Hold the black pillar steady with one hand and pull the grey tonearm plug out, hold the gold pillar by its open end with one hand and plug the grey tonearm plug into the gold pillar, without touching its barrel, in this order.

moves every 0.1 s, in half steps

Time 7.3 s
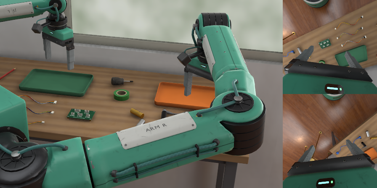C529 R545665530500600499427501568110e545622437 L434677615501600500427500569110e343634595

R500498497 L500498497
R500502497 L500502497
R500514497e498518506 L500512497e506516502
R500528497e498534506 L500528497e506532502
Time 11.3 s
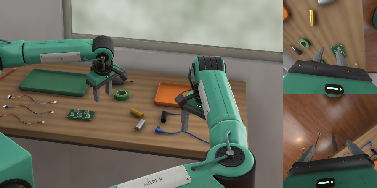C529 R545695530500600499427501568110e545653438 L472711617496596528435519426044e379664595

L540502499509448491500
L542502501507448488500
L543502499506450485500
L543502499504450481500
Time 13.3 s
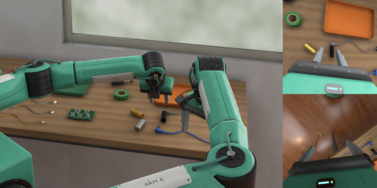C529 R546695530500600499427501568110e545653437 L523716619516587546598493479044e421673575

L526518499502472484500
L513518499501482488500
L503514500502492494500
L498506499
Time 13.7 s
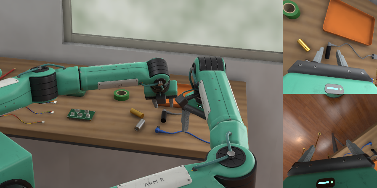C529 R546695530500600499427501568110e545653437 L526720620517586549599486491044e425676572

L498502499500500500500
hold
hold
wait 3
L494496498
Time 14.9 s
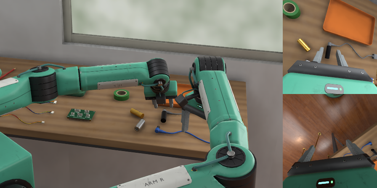C529 R546695530500600499427501568110e545653437 L526720620516586549599486491044e425676572

L496504499500500500485
L497510498
L500522497
L501530496
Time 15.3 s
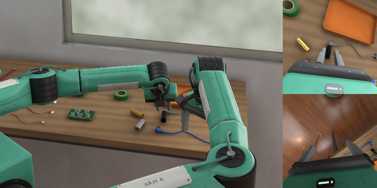C529 R546695530500600499427501568110e545653437 L526724619516586549599486491029e425677572

L499536494500502500500
L498532496
L497524498
L498514499
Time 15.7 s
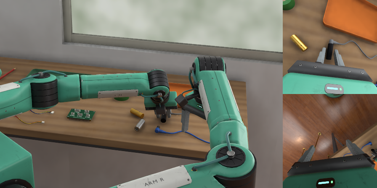C529 R546695530500600499427501568110e545653437 L526730619517586549599486490029e426681571

hold
L497498498
L497496498500500497471
hold
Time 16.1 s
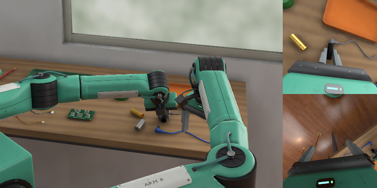C529 R546695530500600499427500568110e545653437 L526731619517586549598486490019e425681571

L496498499500500500500
hold
hold
hold
R498498503500506503460 L498492499
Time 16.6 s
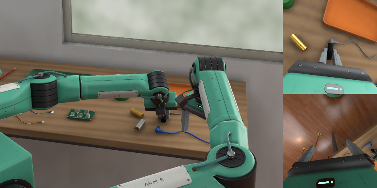C529 R546695530500600499427500569108e545653437 L526731619517586549599486490019e425681571

R497498508498512506460 L498482499
R495496516496522512460 L497470498503506500500
R494496525494532518460 L496466495507514498500
R493496530494540522462 L498468493509524494500
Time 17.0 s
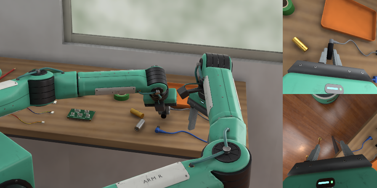C529 R545694535488599497442496582070e544653442 L526725618522584550597485482019e423679573

R494496535494546525500 L499470492513532492500
R493496537494548525500 L501476488519540491500
R493496537494546525500 L501482486521544488500
R496494536494548525500 L500484483521548488500
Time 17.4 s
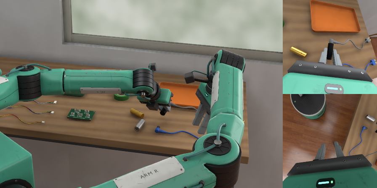C529 R544694543468595500476493597032e541656452 L527720615543574552586483452019e411680582

R496494536493548527500 L500484483521548491500
R494496535493548527500 L502484484523548489500
R496496536494546525500 L502484484521546488500
R496496536494548525500 L500482483521548488500
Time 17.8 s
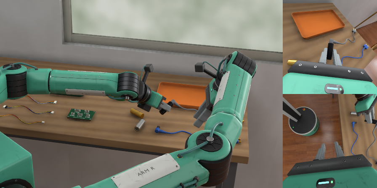C529 R544693551451587509513498599032e537659459 L528717612566562544562489422019e399681588

R496496536493548527500 L500482483520548490500
R496494536493548527500 L500484483520548490500
R496494536494548525500 L500484483523548489500e469492512
R496496536494548525500 L500484483523548489500e477480511
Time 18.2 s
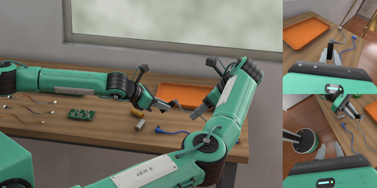C529 R543692559442578522544508590032e535662463 L528714609581552528534499406019e390681591

R497494535494546525500 L501484481520546490500e484472508
R496496532495542524500 L500486483517540490500
R497496528496536519500 L498486489516536492500
R498496523497534518500 L499486487516534492500
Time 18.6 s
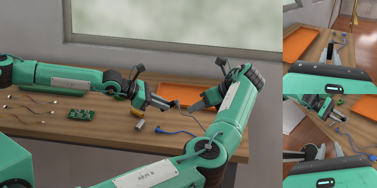C529 R543692567438569537567522571032e536666462 L528712606590543508504511401019e387675593

R497494525496536519500 L500484483516534492500
R498496526496536519500e504508495 L499486482518536493500e505580489
R498496530495538521500 L500486483519540491500e514590481
R498494533495544524500 L499486482520544490500e522576476
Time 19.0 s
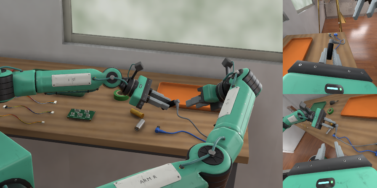C529 R542691574441561553581538545032e538668459 L529709603591538486475526407019e387688591

R495498538495544524500 L498484479521546488500e534552478
R489506542496540522500 L500482480521544488500
R480516545495530516500 L499486484517536490500
R474524546497518510500 L498490489512526494500
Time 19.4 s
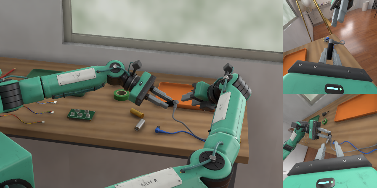C529 R539694584449555566583551522032e538671458 L529706600587535464452540422019e393695587

R473524540499510504500 L498494493508516496500
R478518526 L499494494504508498500
R486510512
hold
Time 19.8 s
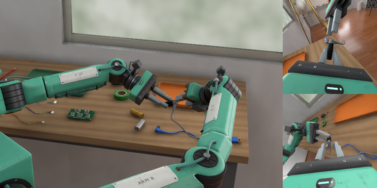C529 R536698589450555567583552519032e536673462 L529705599585534460448543426019e395695586

hold
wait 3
R497496498
R497494498 L500498497
hold
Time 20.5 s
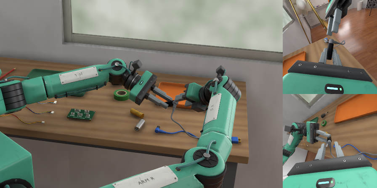C529 R535697589450555567583552519032e536673463 L529706599585535461448543426019e395695586

R498498496
R498498496
R497498498
R493502502
R488506506499498502500
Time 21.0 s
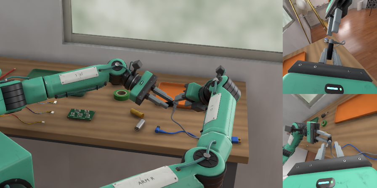C529 R535697590450555567583552520032e536673463 L529706599585535461448543426019e395695586

R482512511499498504500
R477516518
R481514516499500502500
R489506509
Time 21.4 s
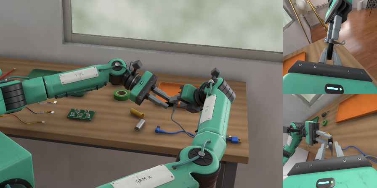C529 R531701593448554566582554520032e533675467 L529706599585535461448543426019e396695586

R494502501
hold
hold
R498496499500500500468
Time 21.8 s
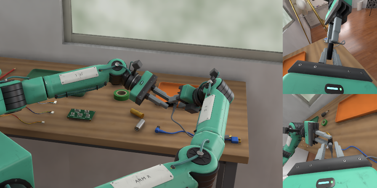C529 R531701594448554566582554520032e532675467 L529706599585535461448543426019e395695586

hold
hold
R498498496
hold
